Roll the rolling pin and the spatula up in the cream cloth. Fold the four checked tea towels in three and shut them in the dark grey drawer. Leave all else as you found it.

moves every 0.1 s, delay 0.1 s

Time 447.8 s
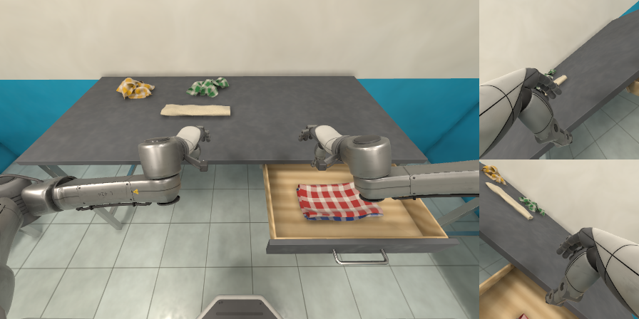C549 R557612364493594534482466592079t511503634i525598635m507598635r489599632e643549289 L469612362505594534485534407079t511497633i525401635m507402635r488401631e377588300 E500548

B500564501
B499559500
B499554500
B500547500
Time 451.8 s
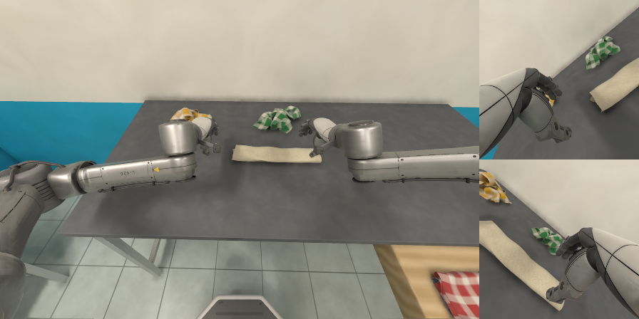C549 R560615376495596528483472595070t512508634i525593635m507595635r489596632e640547294 L476615377504596527484528405068t512489634i525405635m507405635r488405631e387587309 E500548

R509505536497501499500t500502500i500497500m500497500r500498500 L520505543498500500500t500493500i500503500m500502500r500504500e533496523
R509505537497501499500t500503500i500497500m500498500r500497500 L521505544498499500500t500499500i500501500r500501500e534495522
R509504537498502500500t501511500i500493500m500496500r500495500 L521505544498499500500t500498500i500504500m500505500r500503500
R508504535498502500500t500502500i500498500m500498500r500498500e483498520 L520505542497500500500i500505500m500505500r500503500
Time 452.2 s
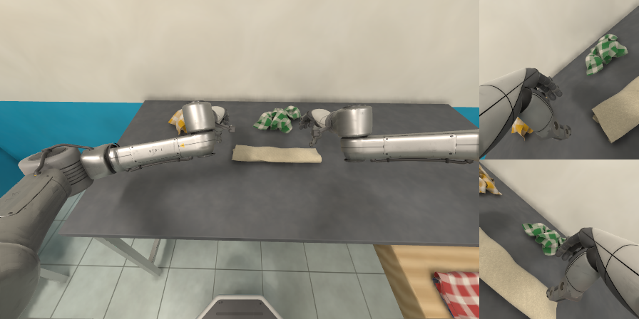C549 R564618392496597522484478596063t512511634i525589635m507591635r489592632e635546301 L485618396503597522485523404063t513486634i525407635m507406635r488409631e400584319 E500548

R507504532497501499500t500502500i500498500m500495500r500497500 L518505540497500500500t500498500i500505500m500505500r500505500
R506503529497501499500t500503500i500497500m500498500r500497500 L515504536498500500500t500501500i500501500m500501500
R506503526497501499500t501510499i499494500m500498500r500495500 L513503531498500500500t500493500i500503500m500501500r500504500
R505501521498501499500t500501500i500499500m500498500r500498500 L511502524498500500500t500499500i500501500m500501500r500501500
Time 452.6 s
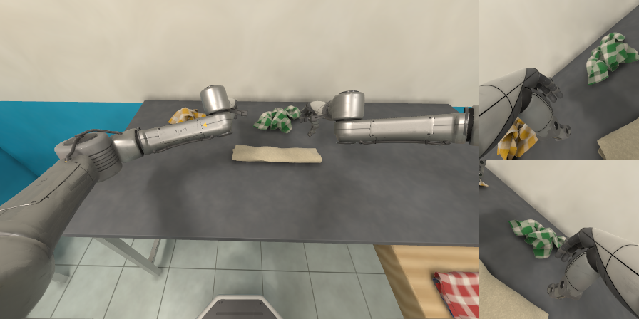C549 R567620406497598517486483597053t513516634i525585635m507587635r489588632e628545308 L493620413503599517485517403058t513486634i525412635m506412635r488413631e415581326 E500548

R503500515498501499500t500502500i500499500r500498500 L509501518498499500500t500497500i500504500m500505500r500502500
R501499507t499496500i500502500m500497500 L504500510t500492499i500506500m500504500r500501500
R499499501i500501500 L500498503501500500500t500499500i500501500m500501500
Lt500499500i500501500m500501500
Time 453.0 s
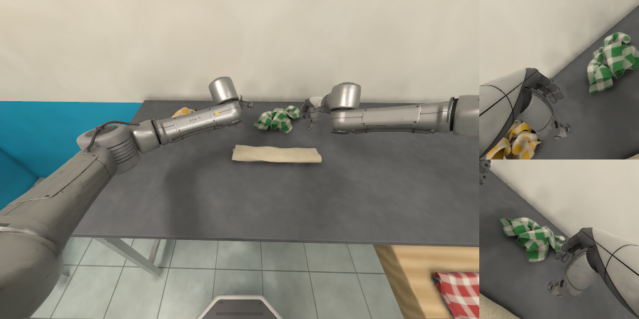C549 R569621413498599513487486598048t514520634i525583635m507585635r489585632e623544312 L497621421502599513485513402049t513481634i525416636m506415635r488416631e425578329 E500548

Lt499504500i500499500
hold
hold
R504495492501500500500 L507504506498498495500t500499500r500502500
